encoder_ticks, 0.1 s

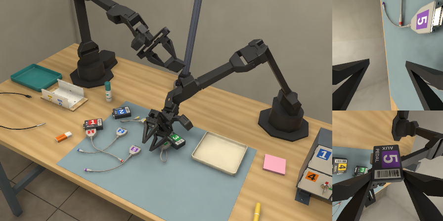R joints 66 -5 101 -159 -35 -131, 219 -7 274, 12 78 -61, -16 63 76, 49. L joints 61 37 84 98 -47 11, 472 19 81, 88 -12 -45, -42 21 -88, 66. Camera 1156 304 828, -74 -25 -62, -35 94 4
2801,1993,3194,238,1653,553,49,2747,2471,3008,3167,1519,2171,66

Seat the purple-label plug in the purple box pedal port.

2801,1993,3194,238,1653,553,39,2754,2485,2975,3220,1496,2215,66
